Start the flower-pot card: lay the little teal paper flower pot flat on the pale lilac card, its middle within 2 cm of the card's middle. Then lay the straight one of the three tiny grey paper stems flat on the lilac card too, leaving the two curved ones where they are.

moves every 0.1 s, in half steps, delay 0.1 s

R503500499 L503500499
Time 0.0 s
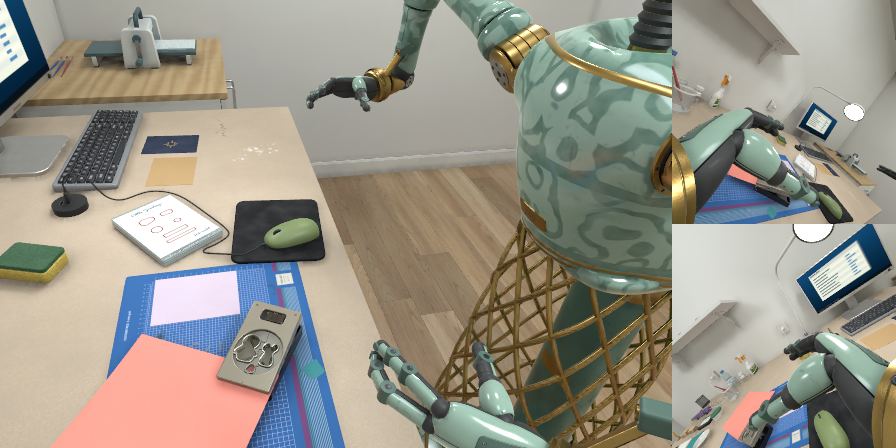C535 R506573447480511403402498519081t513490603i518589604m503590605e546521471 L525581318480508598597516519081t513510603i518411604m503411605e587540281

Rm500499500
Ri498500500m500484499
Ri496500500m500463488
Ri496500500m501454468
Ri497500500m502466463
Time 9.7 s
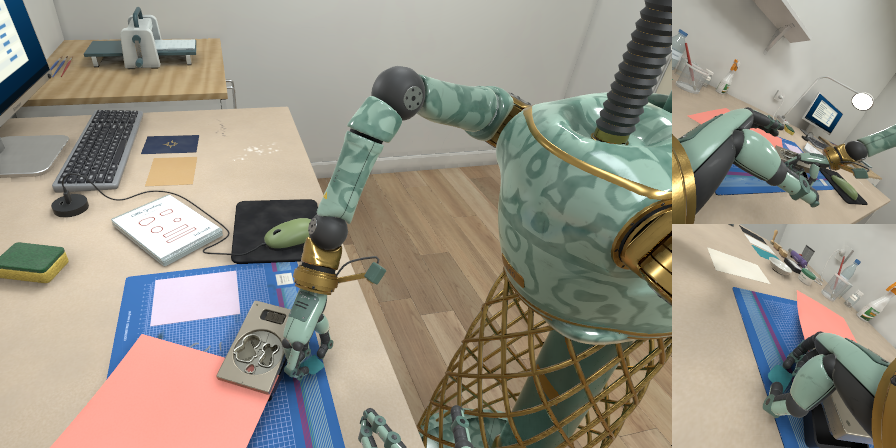C535 R498637356519597486439500421014t514519590i514556591m505537558e526552405 L525606317480508598597516519081t513510603i518411604m503411605e588565281

R500432509
R490422515
R478416523e534456494
R460426534501502498500e517476506
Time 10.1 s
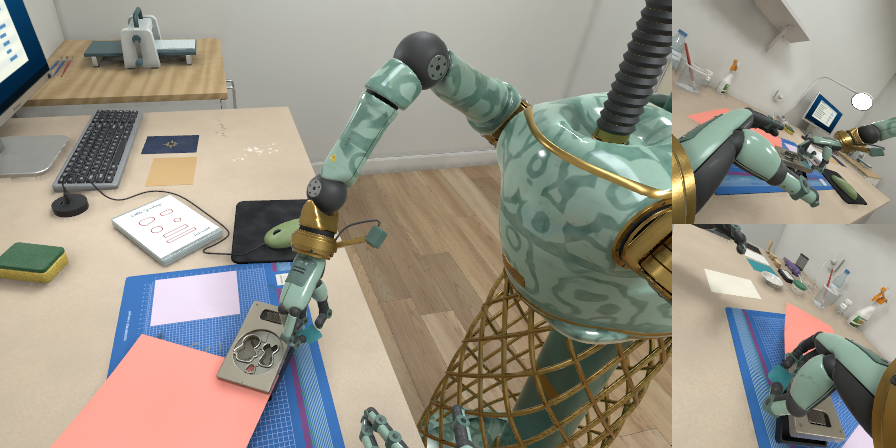C535 R497623357519597485439500421014t514519590i514556591m505537558e531541405 L525606317480508598597516519081t513510603i518411604m503411605e588565281

R444444544500508500500
R432466550497520501500
R429484552496530503500
R429500552497534505500
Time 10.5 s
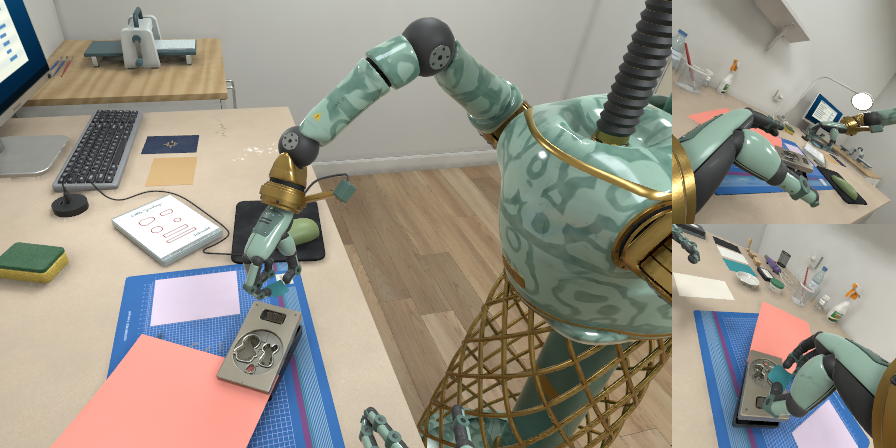C535 R483610367517597483431499428014t514519590i514556591m505537558e533537407 L525606318480508598597516519081t513510603i518411604m503411605e588565281

R429510552497536505500
R431520551498538504500
R434530551499538506500
R436540547499536506500
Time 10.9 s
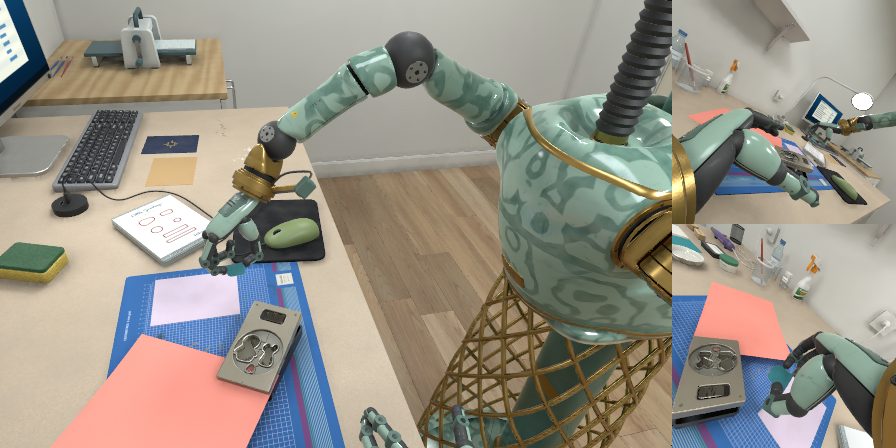C535 R466613379509597478414496450014t514519590i514556591m505537558e528542410 L525606317480508598597516519081t513510603i518411604m503411605e588565281

R438548546497536505500
R444556542497538505500
R454562536497536505500
R469560527497530505500
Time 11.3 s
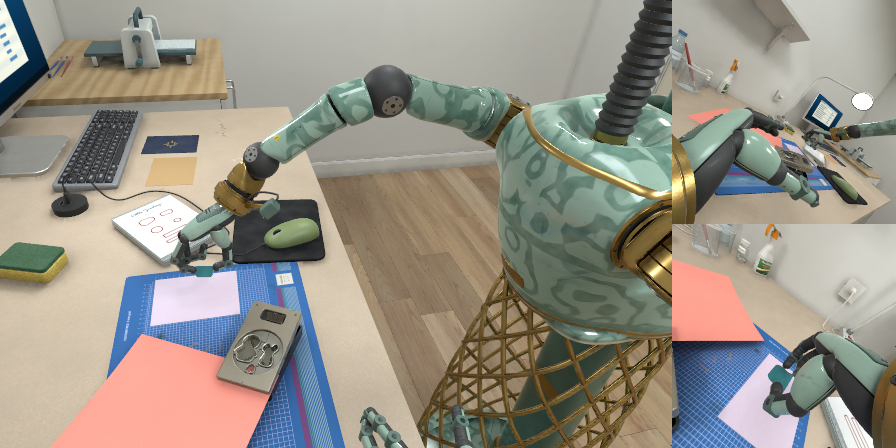C535 R454622387500597475404493472014t514519590i514556591m505537558e522554412 L525606317480508598597516519081t513510603i518411604m503411605e588565281

R480552519498524504500
R490542513499514502500
R498530510501506503500
R501516507
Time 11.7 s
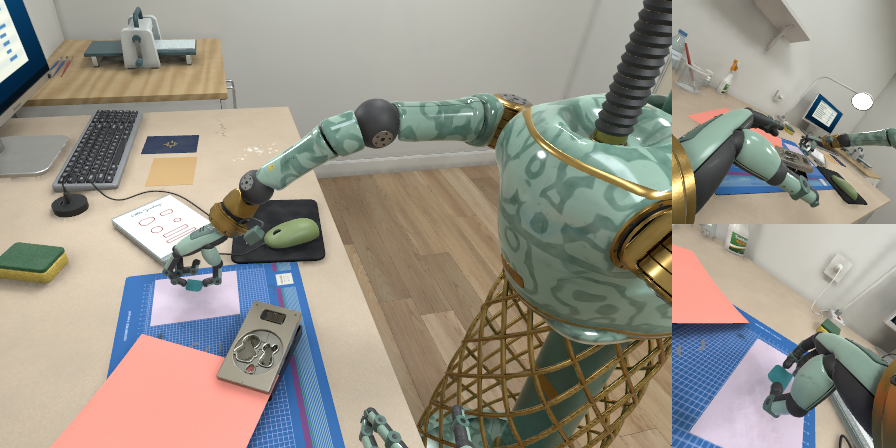C535 R447634391494597475401491490014t514519590i514556591m505537558e520566412 L525606317480508598597516519081t513510603i518411604m503411605e588565281

hold
hold
hold
hold
R509508504
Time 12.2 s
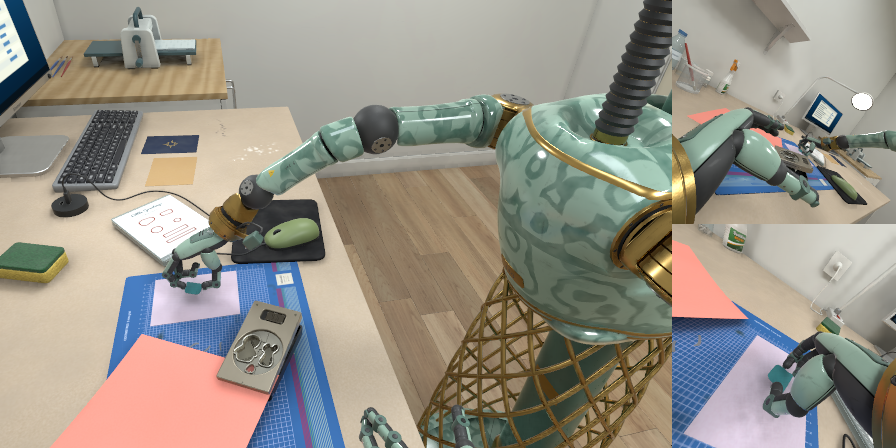C535 R447636392493597475401490490014t514519590i514556591m505537558e520569412 L525606317480508598597516519081t513510603i518411604m503411605e588565281

R511516505
R510514507
R509510504
R507506503
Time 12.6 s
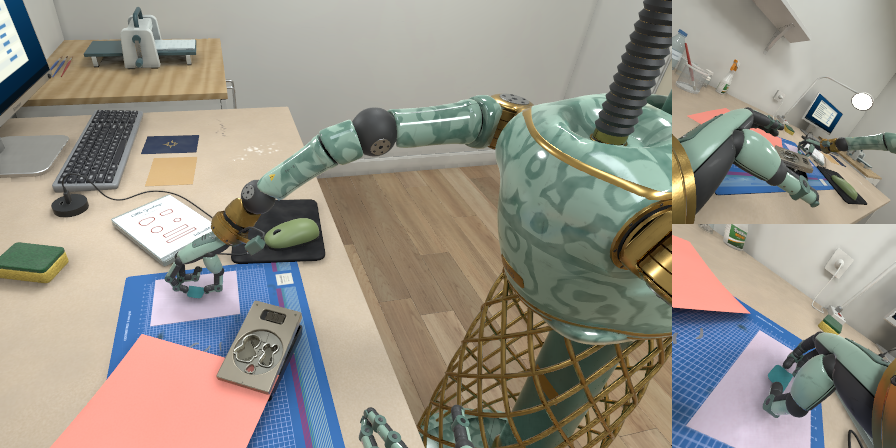C535 R447639392493597475401490490014t514519590i514556591m505537558e520570413 L525606317480508598597516519081t513510603i518411604m503411605e588565281

R507504503
hold
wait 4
Ri500499500
Rt500499500i500501500
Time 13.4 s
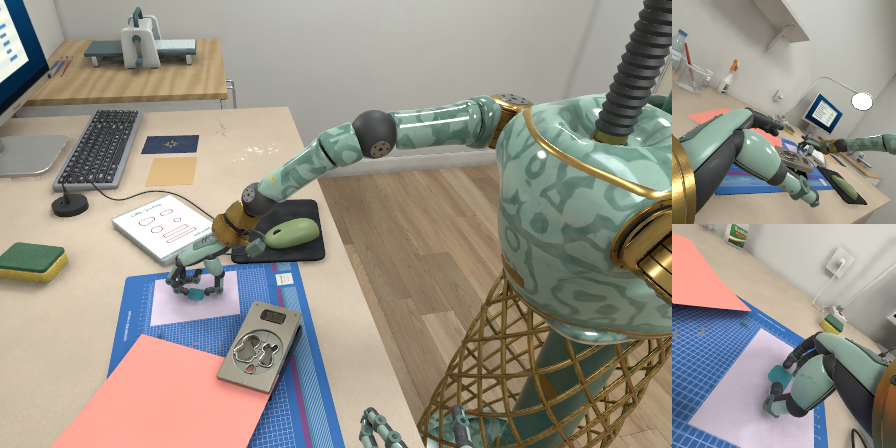C535 R447639392493597475401490490014t514519590i514556591m505537558e520571413 L525606317480508598597516519081t513510603i518411604m503411605e588565281

Rt500497500i500502500
Rt500496500i500504500
Rt499498500i499506500m500500502
Rm500500503
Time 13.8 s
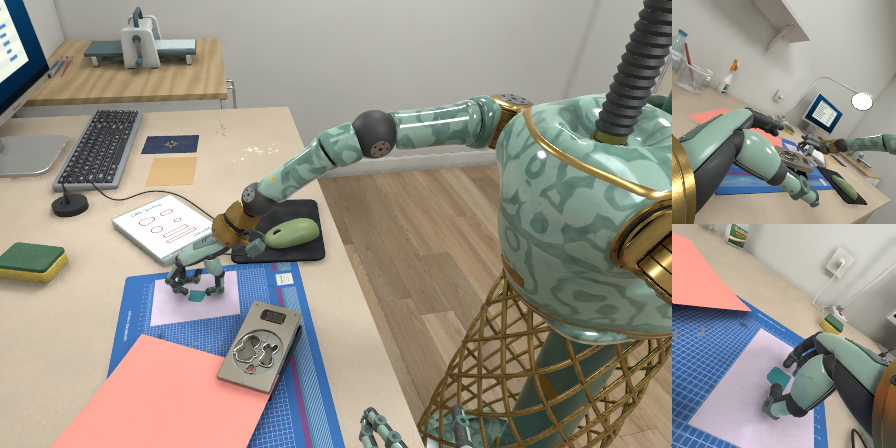C535 R447639392493597475401490490018t514517590i514558591m505537558e520571413 L525606317480508598597516519081t513510603i518411604m503411605e588565281

Rm500500503
R507498503m500500502
R507492503
R506486505m500500501
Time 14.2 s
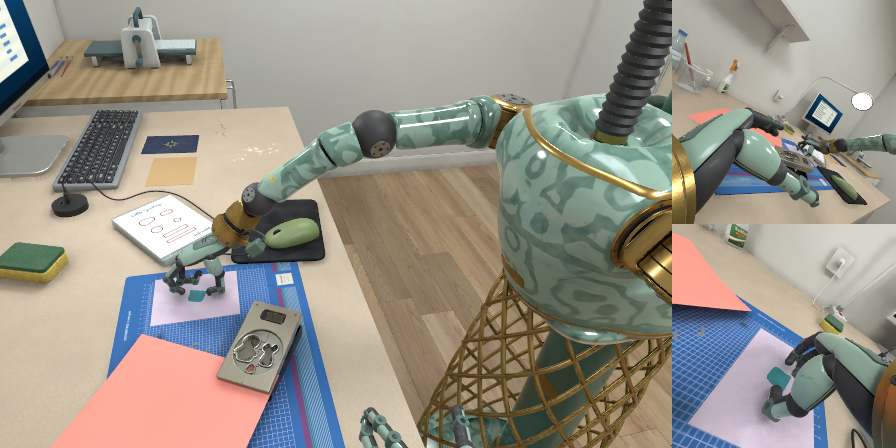C535 R447639392493597475401490490021t514516590i514563591m505536561e520571413 L525606317480508598597516519081t513510603i518411604m503411605e588565281

R508478511
R507472517
R508474520
R509482518
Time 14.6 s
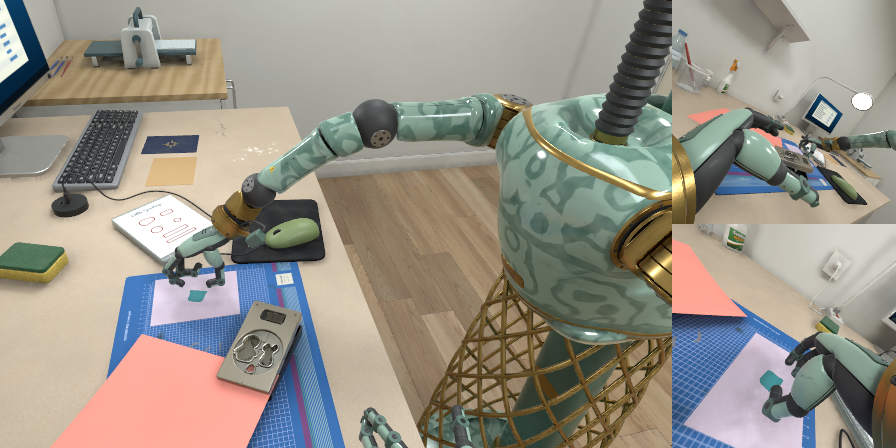C535 R447635393493597475401490490021t513516590i514563591m505536562e520566413 L525606317480508598597516519081t513510603i518411604m503411605e588565281

R507492512
hold
hold
hold
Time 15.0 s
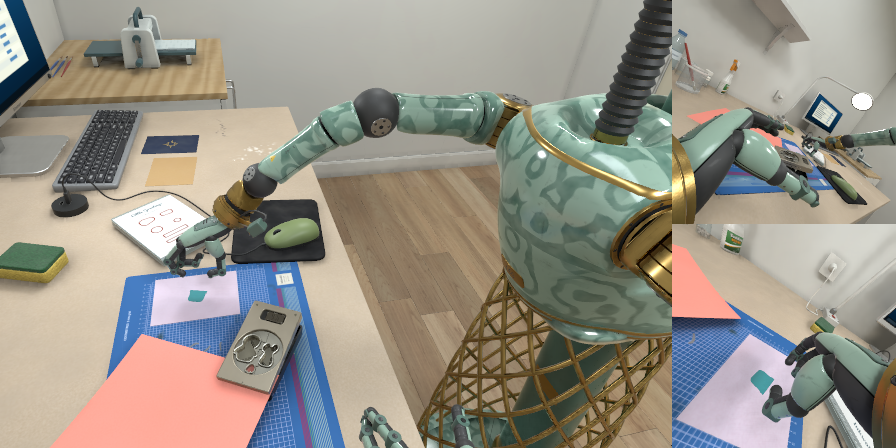C535 R448633395493597475401490490021t513516590i514563591m505536562e520563415 L525606317480508598597516519081t513510603i518411604m503411605e588565281

hold
R513494486501500498500t501504500i501496500
R522490468500498496500t501512500i501488500
R529486452501496494500i501488500
R534486438503496495500i501495500
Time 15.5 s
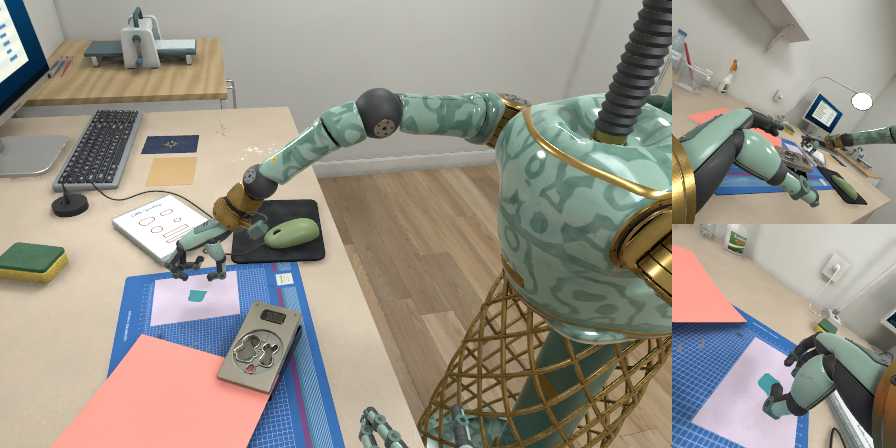C535 R449632391495597475401492489014t514521590i514558592m505536562e521562411 L525606318480508598597516519081t513510603i518411604m503411605e588565281

R536492433501496494500i500498500
R535498437502496492500t500497499i501495498m500500499
R530508450501496494500t500496500i500497500m500500501
R524516463500496496500t500501500m500500501
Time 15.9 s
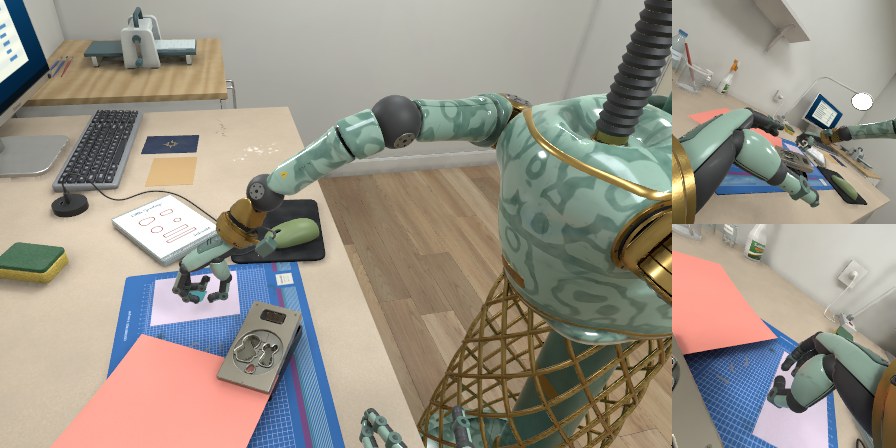C535 R456630377501597477401498486003t514528590i515551591m505536562e526561400 L525606317480508598597516519081t513510603i518411604m503411605e588565281

R517520477t500503501
R510518489
R507512499t501504498i501494497m500500499
Rt501510494i502489493m500500497
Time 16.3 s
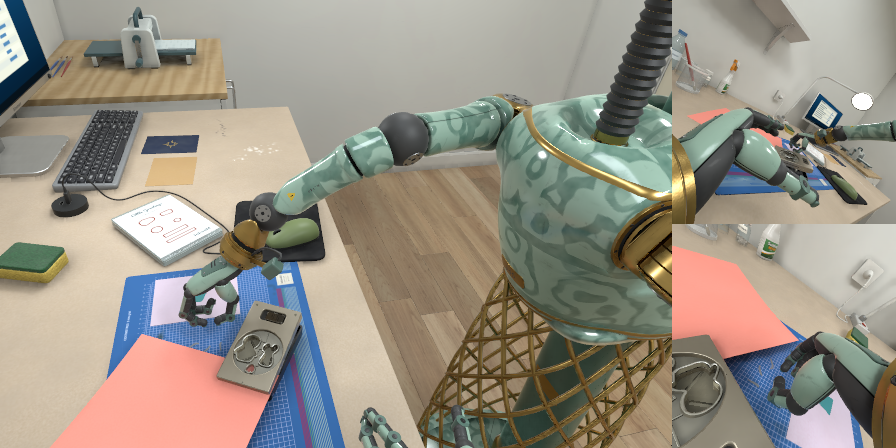C535 R459634370503597478401500485002t514528591i515550592m505536563e527565396 L525606317480508598597516519081t513510603i518411604m503411605e588565281

Rt500501500i500501500m500501500
R505498504
Rm500500502
Rt500498501
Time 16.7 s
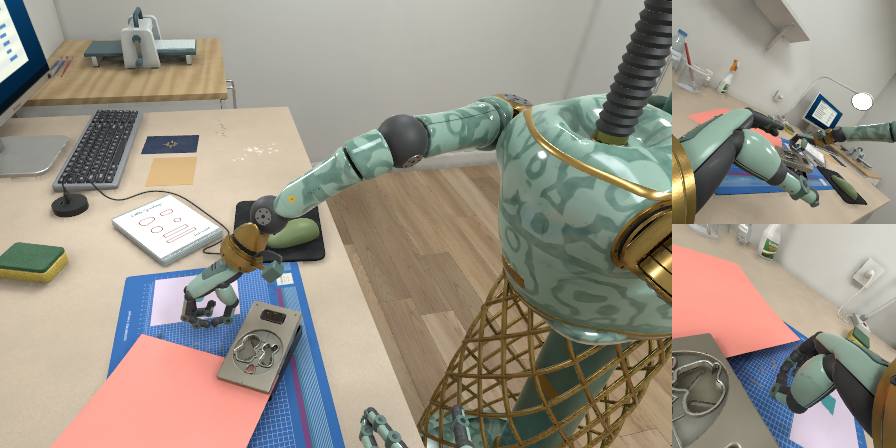C535 R459634370503597477401500485000t515532589i516545589m505537561e527566396 L525606317480508598597516519081t513510603i518411604m503411605e588565281

hold
Ri500501501
R507498508
R509498509
hold
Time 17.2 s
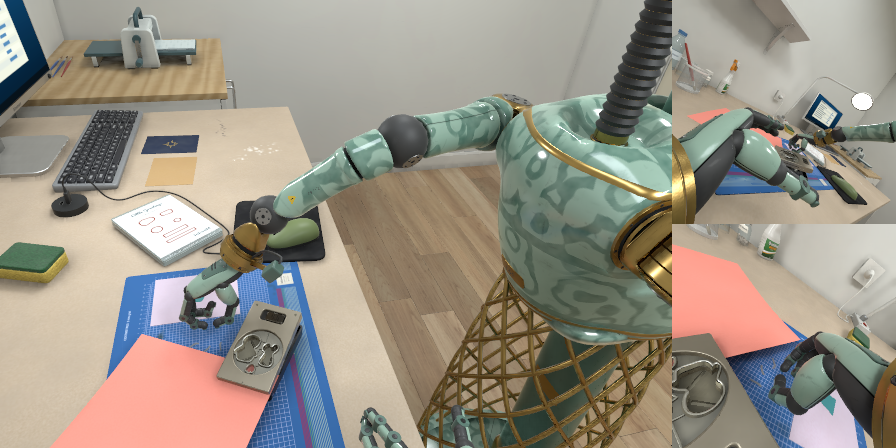C535 R459634370503597477401500485001t515530590i515549592m505536563e527565396 L525606317480508598597516519081t513510603i518411604m503411605e588565281

R506498505
hold
hold
R508508497
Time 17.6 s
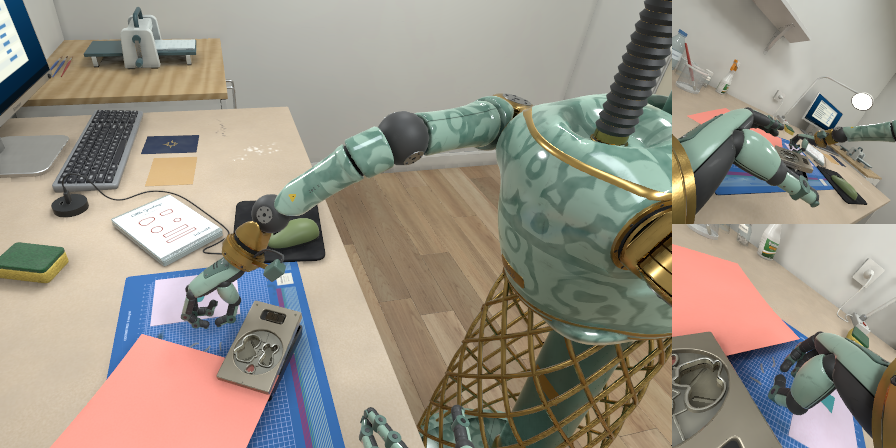C535 R460634370503597477401500485001t515530590i516550592m505536563e527565396 L525606317480508598597516519081t513510603i518411604m503411605e588565281

R512518488e502520496
R514522485502502501500e499522497
R516520485e500516500
R517514493e501510498
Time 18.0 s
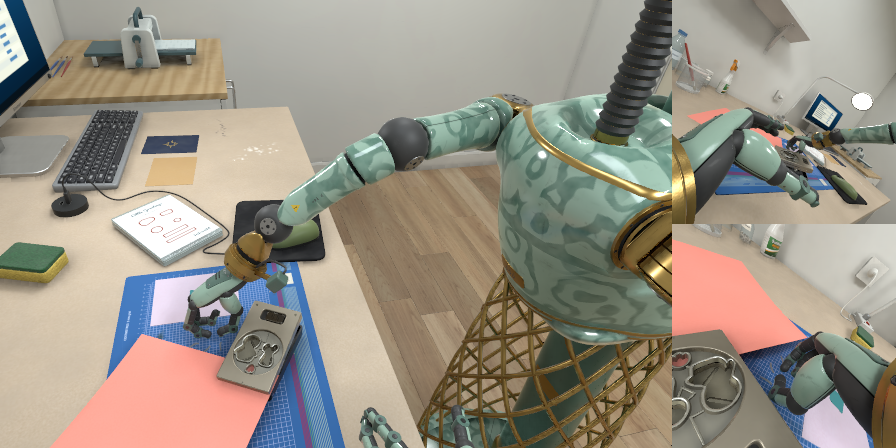C535 R461637368503597478401500485001t515530590i516550592m505536563e528567396 L525606317480508598597516519081t513510603i518411604m503411605e588565281

R516510499e501506498
R513508502e500508500
R506508505e502512501
R506506507e502514496
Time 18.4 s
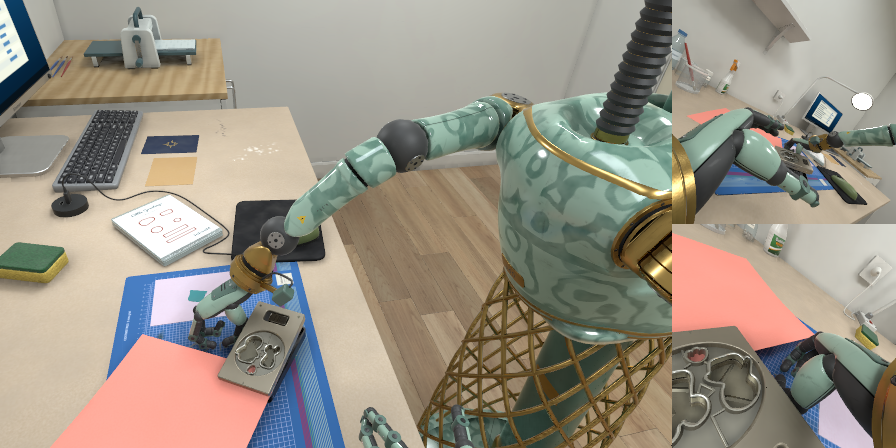C535 R463640365503598478401500485001t515530590i516550592m505536563e527567396 L525606317480508598597516519081t513510603i518411604m503411605e588565281

R506504507
Rt499499501
Ri499500500
R505504504
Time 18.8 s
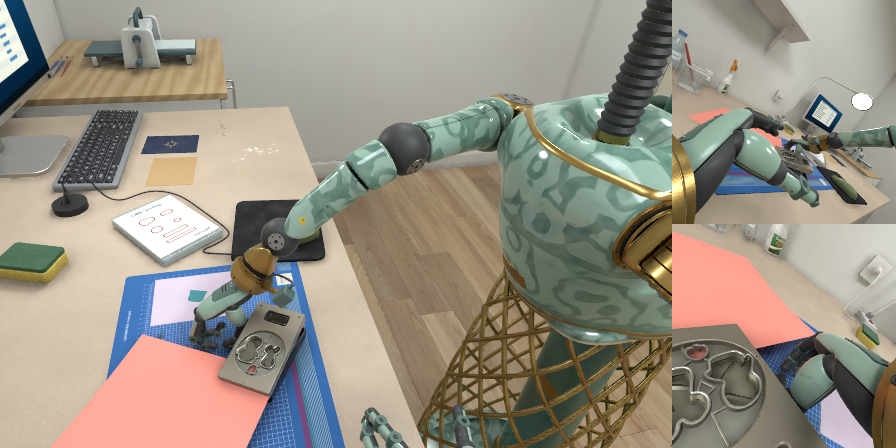C535 R463641365503598478401499486000t515530590i516549591m505536563e528568396 L526606317480508598597516519081t513510603i518411604m503411605e588565281

hold
hold
Rt499503501i500496501
R505502504t500504501
Ri501495500
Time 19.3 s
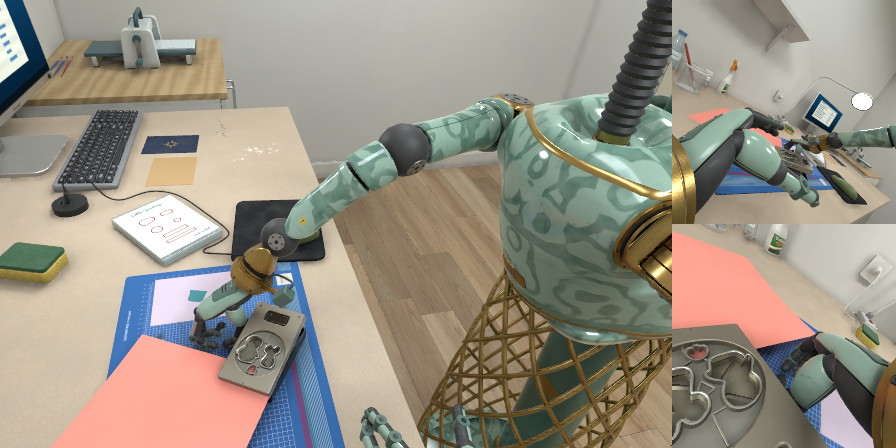C535 R463641365503598478401499486000t515530590i515549591m505536563e528569395 L526606317480508598597516519081t513510603i518411604m503411605e588565281

Rt500503500i501495499
Rt500503500
Rt500500499i500499499
Rm500500498
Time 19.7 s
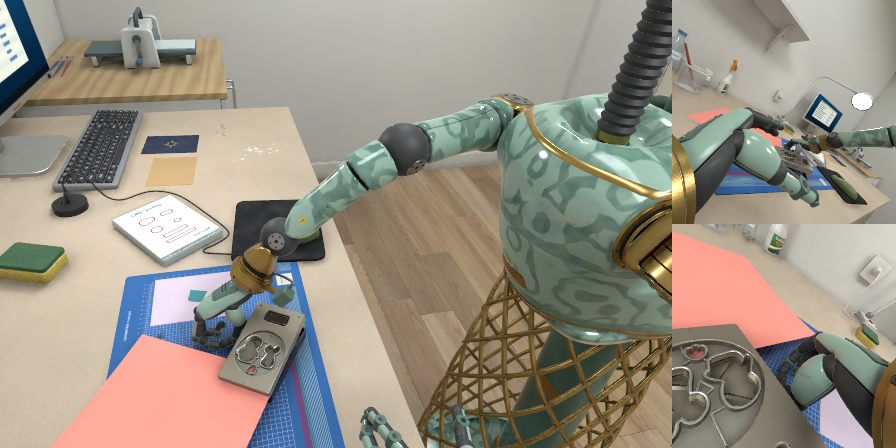C535 R463641365503598478401499486000t515533590i516545592m505536563e528569395 L525606318480508598597516518081t513510603i518411604m503411605e588565281

R505502504
Rm500500498
Rm500500498
hold
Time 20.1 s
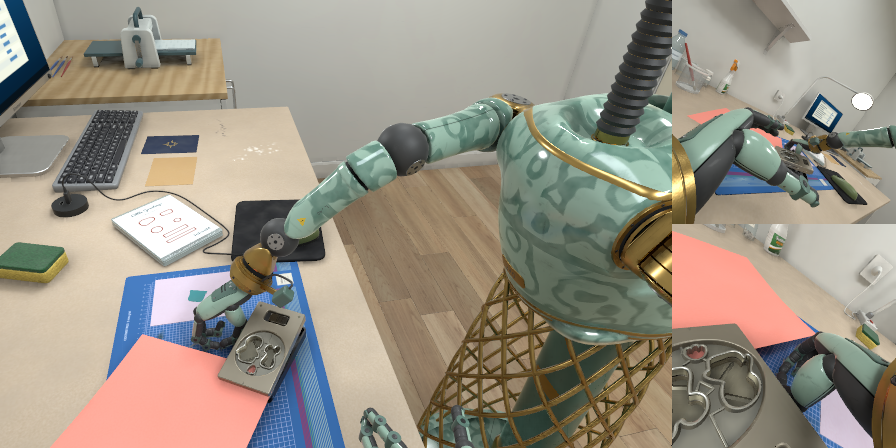C535 R463641365503598478401500486000t515533590i516545591m505536560e528568395 L525606317480508598597516519081t513510603i518411604m503411605e588565281

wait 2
R506498505
R506494505
R505488504
R501484507
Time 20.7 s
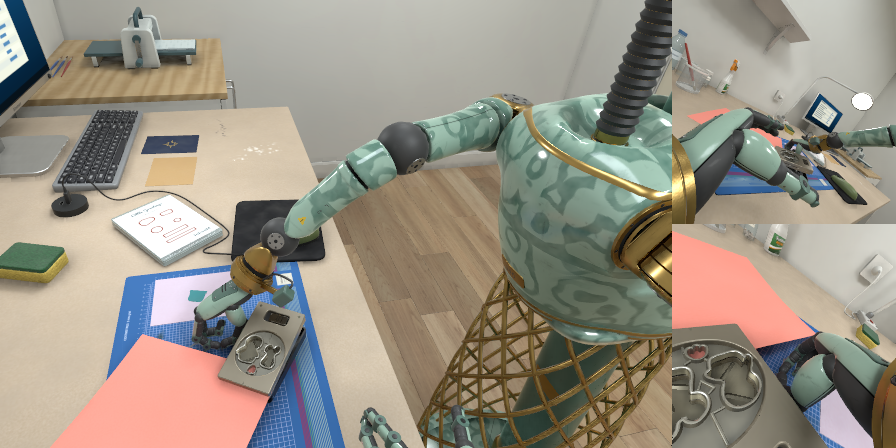C535 R463640365503598478401500486000t515533590i516545591m505536559e528568395 L525606317480508598597516519081t513510603i518411604m503411605e588565281

R497484512
R491482518
R488480521
R490484522
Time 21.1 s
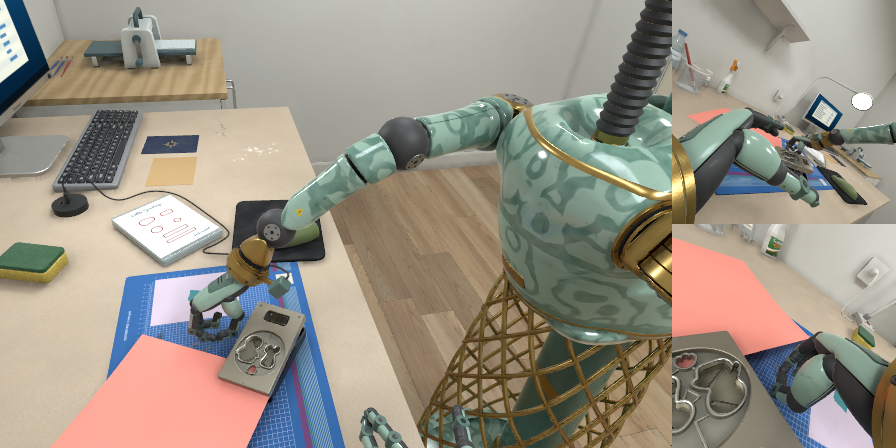C535 R461637367503598478401500486000t515533590i516545591m505536559e527566396 L525606317480508598597516519081t513510603i518411604m503411605e588565281

R495488520
hold
hold
hold
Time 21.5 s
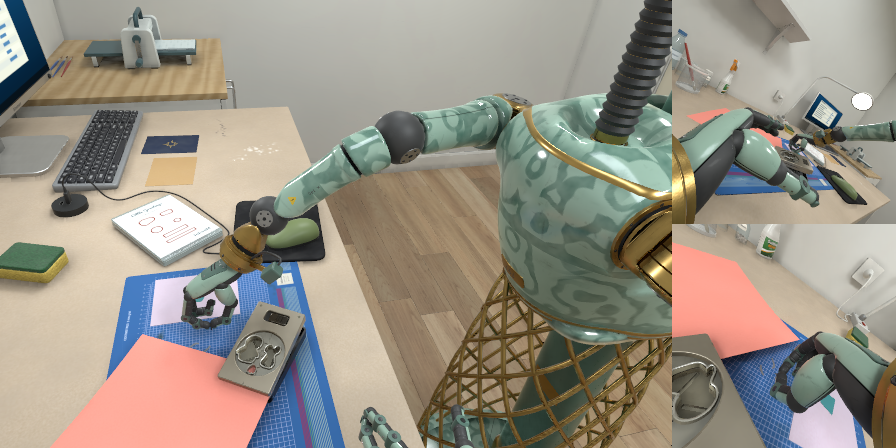C535 R459635370503598478401500485000t515533590i516545591m505536559e526565398 L525606317480508598597516519081t513510603i518411604m503411605e588565281

R501500525
R497502547
R495506566497500501500
R494510577
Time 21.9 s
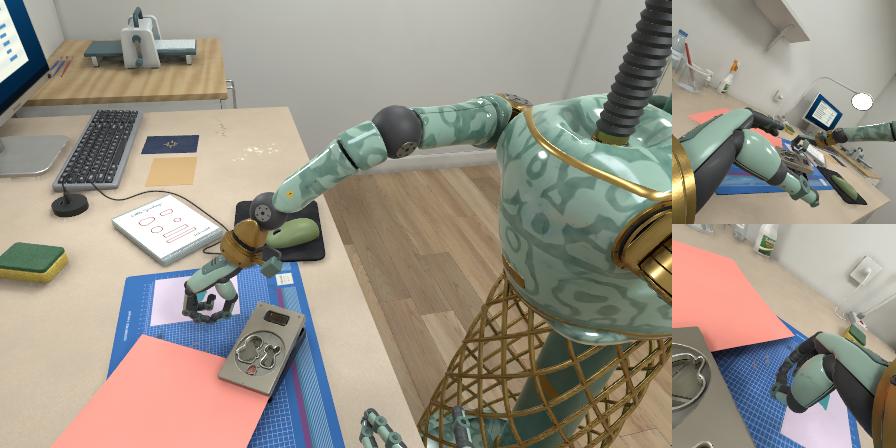C535 R458635373503598478401500486000t515533590i516545591m505536559e525563401 L525606317480508598597516519081t513510603i518411604m503411605e588565281

R498516561
R503522537
R503518517
R504512506
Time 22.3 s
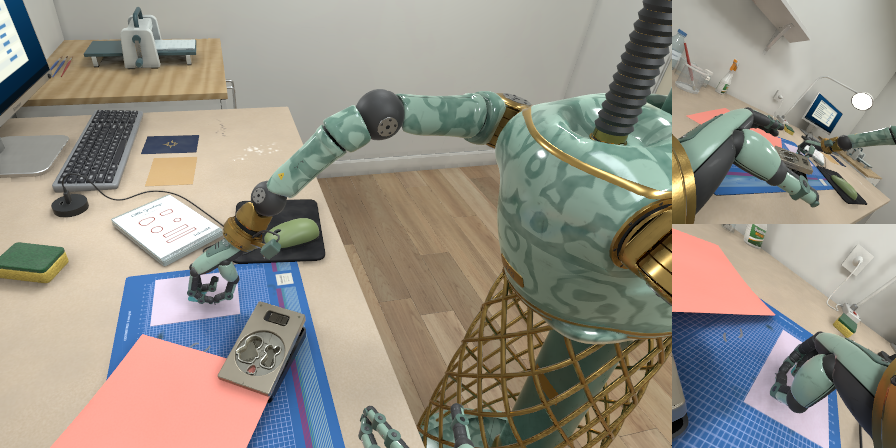C535 R456638386503597477401499486000t515533590i516545591m505536559e521563411 L525606318480508598597516518081t513510603i518411604m503411605e588565281

hold
R507502503
hold
hold
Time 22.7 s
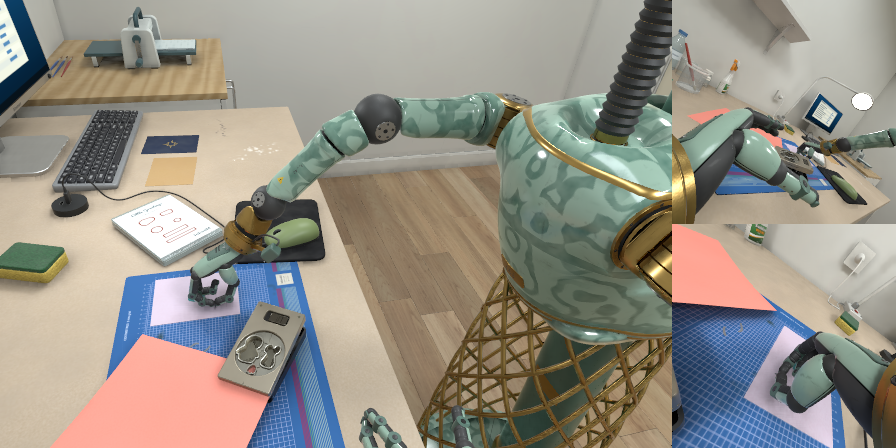C535 R456640387503597477401499486000t515533590i516545591m505536559e520564412 L525606317480508598597516519081t513510603i518411604m503411605e588565281

hold
hold
hold
R505500503
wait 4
Ri500499500
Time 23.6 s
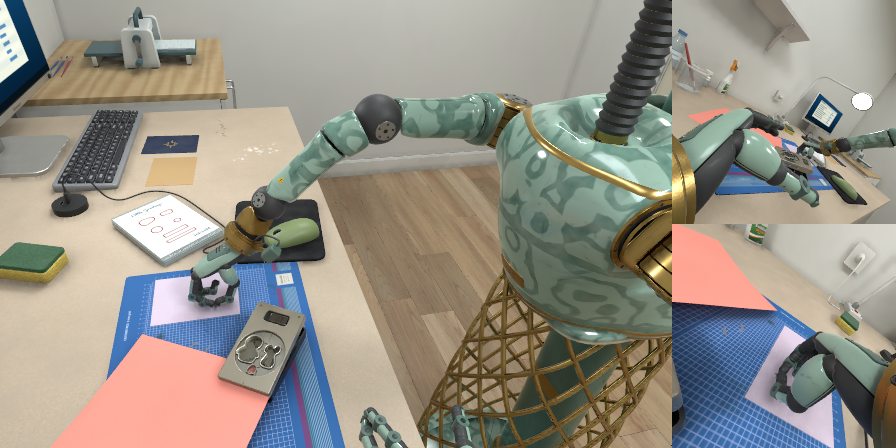C535 R456640387503597477401499486000t515533590i516545591m505536559e520564412 L525606317480508598597516519081t513510603i518411604m503411605e588565281

Rt500498500i500502500
Rt500497500i500503500
Rt500493500i499508500m500500501
Rt500493501i499509500m500500502
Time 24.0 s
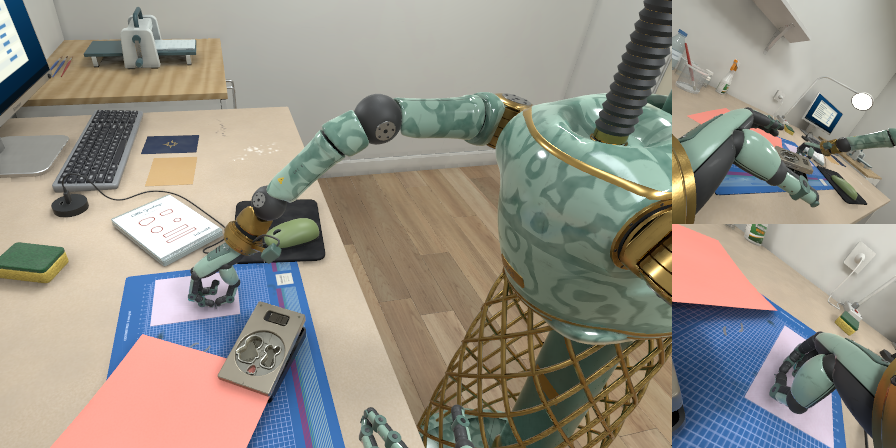C535 R456640387503597477401499486000t515531590i516546591m505536559e520564412 L525606317480508598597516519081t513510603i518411604m503411605e588565281

Rt500494501
Rm500500502
hold
hold
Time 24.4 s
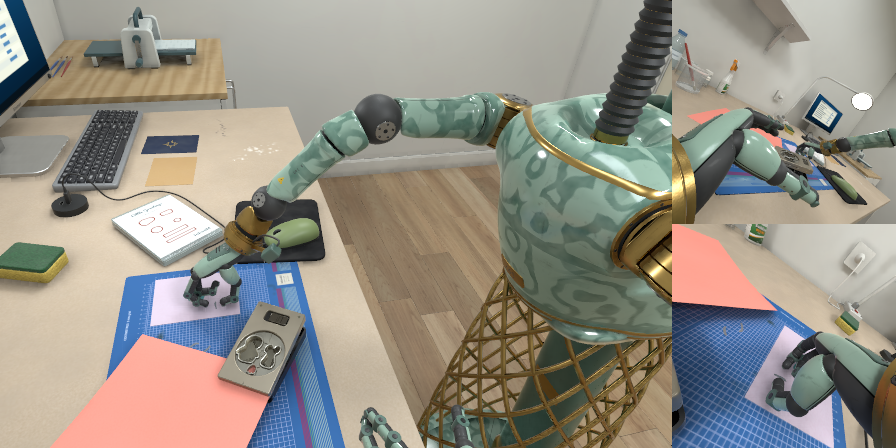C535 R456640387503597477401499486009t515524590i515555591m505536562e520564412 L525606317480508598597516519081t513510603i518411604m503411605e588565281

R505496503
R506490505
R506484510
R504476515e500484509
R502474519
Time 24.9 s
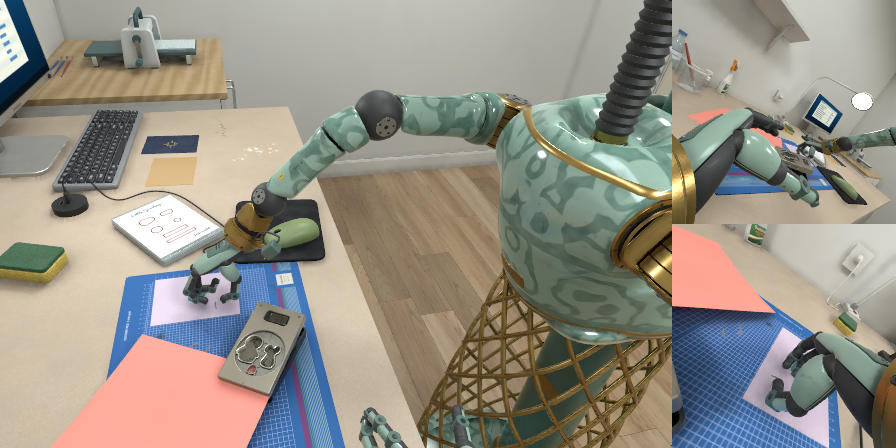C535 R456638387503597477401499486009t515524590i515555591m505536562e520563412 L525606317480508598597516519081t513510603i518411604m503411605e588565281

R502480523
R505486518
R505494509
hold
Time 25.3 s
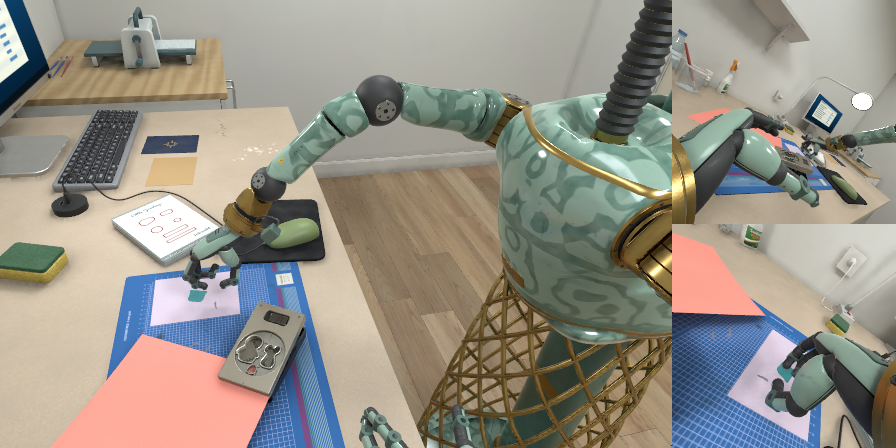C535 R456633391503597477401499486009t515524590i515555591m505536562e520558415 L525606318480508598597516519081t513510603i518411604m503411605e588565281

hold
hold
R510484507496502500500t499491500i499508500
R515470511491506500500t498484502i498517503
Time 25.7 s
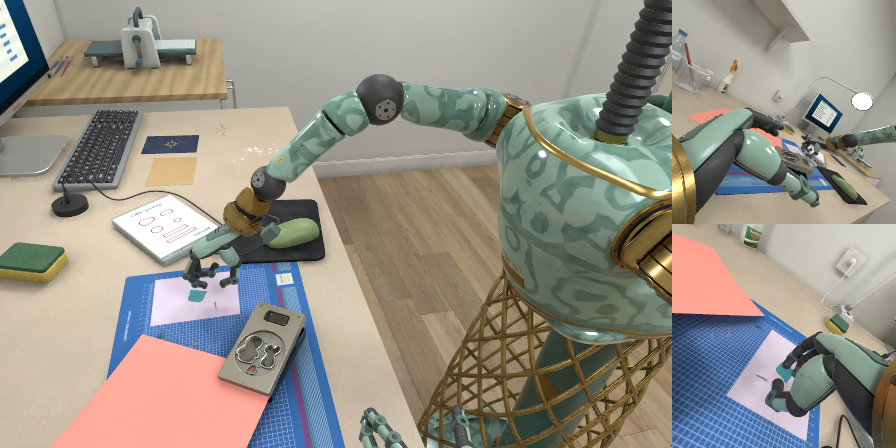C535 R456633391503597477401499486009t515524590i515555591m505536562e520558415 L525606317480508598597516519081t513510603i518411604m503411605e588565281

R520464514484512501500t498484505i498517505
R524466514476516500500t499489504
R529468514474518499500
R532468513474518499500
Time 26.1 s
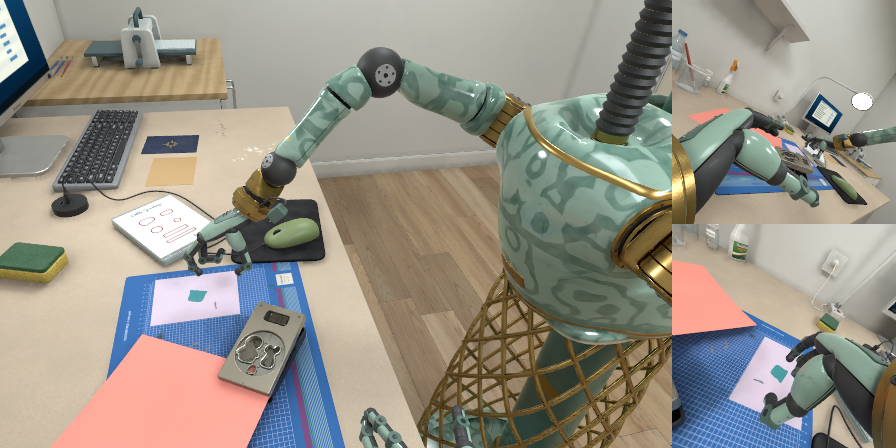C535 R459626392500594466400498494035t513507595i513573596m505536562e521551427 L525606317480508598597516519081t513510603i518411604m503411605e588565281

R532468513473516501500
R530470512473516501500
R530470512471518500500
R532472513473518501500
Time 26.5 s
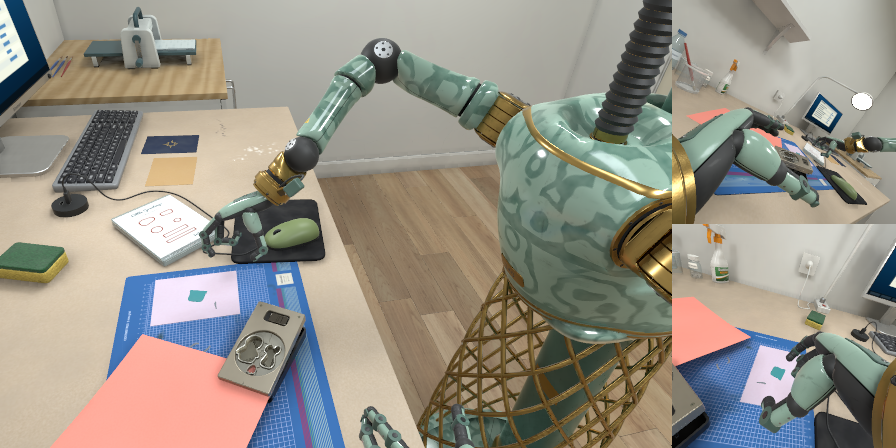C535 R465618394494585448400497508038t513505595i513574596m505536562e525554450 L525606318480508598597516518081t513510603i518411604m503411605e588565281

R528476511478514500500
R523482508483510499500
R513490506489506499500
hold
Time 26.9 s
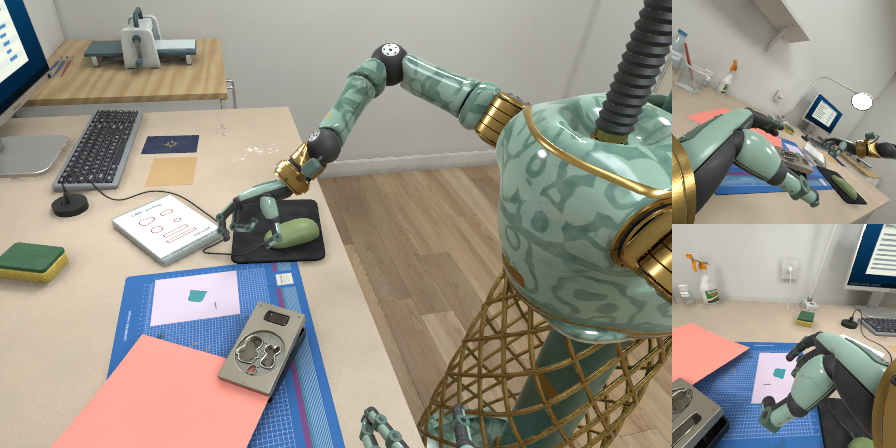C535 R470612396487575435402500520038t513505595i513574596m505536562e530559461 L525606318480508598597516519081t513510603i518411604m503411605e588565281

hold
hold
hold
R502502501
R500502500
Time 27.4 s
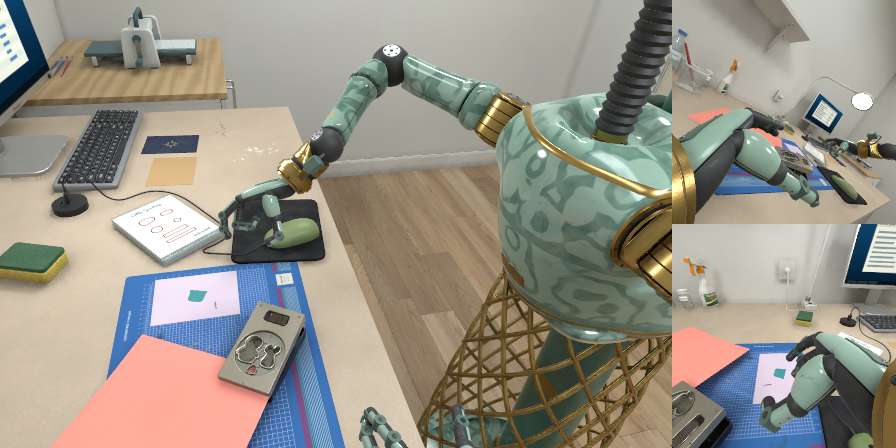C535 R471612396486574434402500521038t513505595i513574596m505536562e530560462 L525606317480508598597516519081t513510603i518411604m503411605e588565281

hold
hold
hold
hold
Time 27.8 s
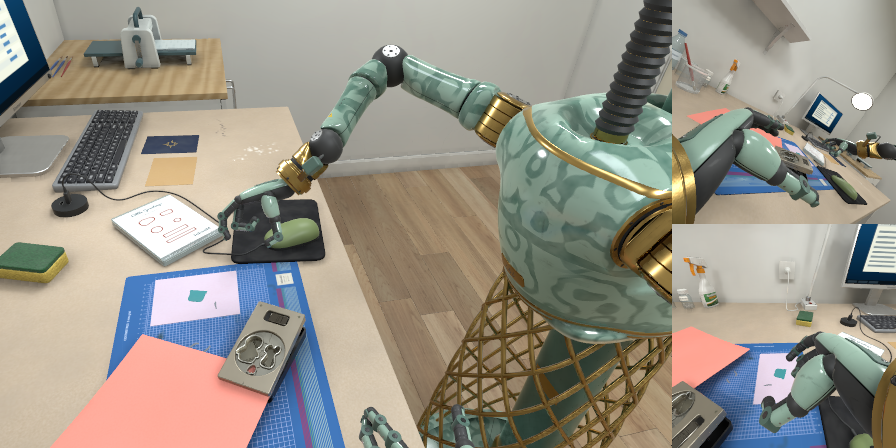C535 R470612395486574434402500520038t513505595i513574596m505536562e530560461 L525606318480508598597516519081t513510603i518411604m503411605e588565281

hold
hold
hold
hold
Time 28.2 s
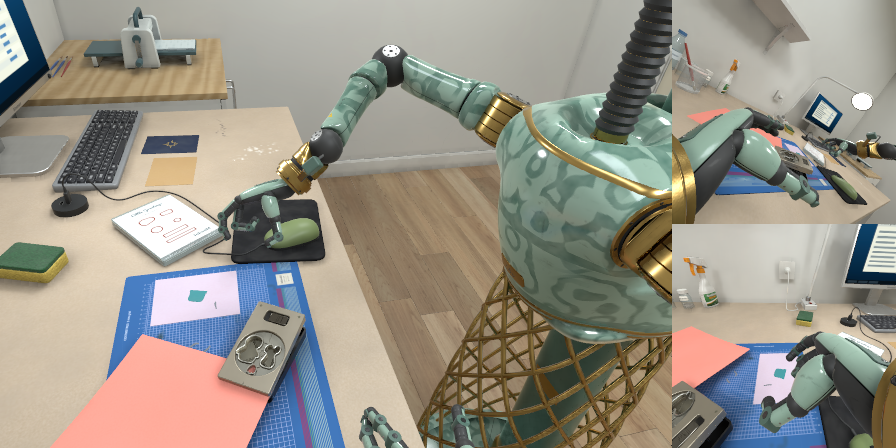C535 R470612395486574434402500520038t513505595i513574596m505536562e530560461 L525606318480508598597516519081t513510603i518411604m503411605e588565281

hold
hold
hold
hold
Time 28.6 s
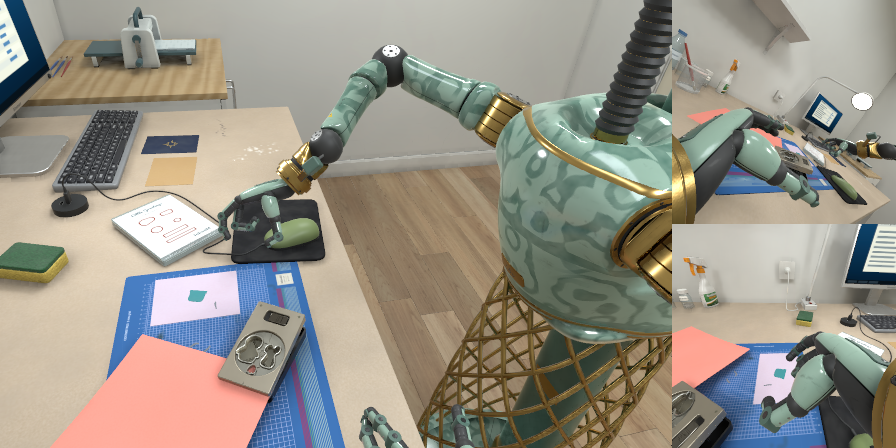C535 R470612395486574434402500521038t513505595i513574596m505536562e530560461 L525606318480508598597516519081t513510603i518411604m503411605e588565281

done
